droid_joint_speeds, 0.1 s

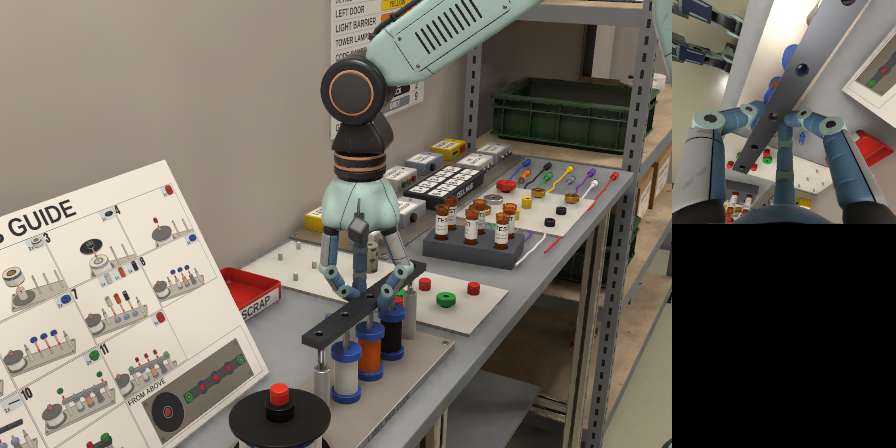R joints -14 4 112 -4 54 17, 381 91 123, -1 -1 -100, 100 -2 -1, 16, tips 0 -32 146, 7 5 144, -5 5 146. Torso joints 212. Base. Camera -57 858 543, 49 -80 -35, -85 -52 0

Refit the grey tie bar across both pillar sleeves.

[-0.01, 0.02, 0.03, -0.01, -0.05, -0.06, 0.99, 0.000, 0.000, 0.000, 0.000, 0.000, 0.000, 0.000, 0.000, 0.000, 0.000, 0.000, 0.000, 0.00]
